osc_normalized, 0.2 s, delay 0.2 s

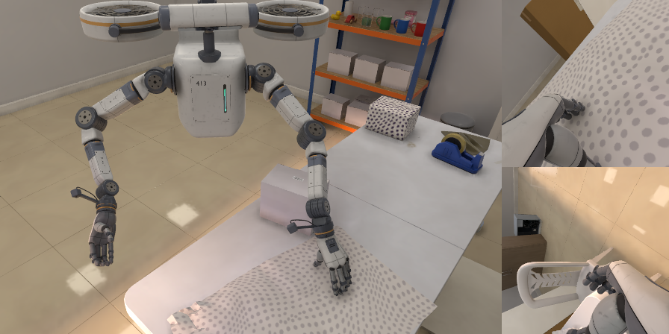R 501 -335 843, 90 44 6, 29 -49 -82, 70, tips 15 5 124, 21 89 126, 4 89 125, -13 90 122, -28 92 108. L 580 336 753, 2 2 -100, -94 -34 -2, 96, tips 15 12 122, 21 -106 124, 5 -107 125, -13 -107 122, -28 -103 103. Camera 1320 13 1694, -82 9 -57, 9 100 2

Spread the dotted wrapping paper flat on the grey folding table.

[0.000, 0.000, 0.000, 0.000, 0.000, 0.000, -0.46, 0.000, 0.000, 0.000, 0.000, 0.000, 0.000, 0.000, 0.000, 0.000, 0.000, 0.000, 0.000, 0.000, 0.000, 0.000, -0.037, 0.117, -0.001, 0.008, 0.006, 0.054, -0.99, 0.004, -0.016, 0.012, 0.000, 0.000, 0.000, 0.000, 0.000, 0.000, 0.000, 0.000, 0.000, 0.000, 0.000, 0.000]
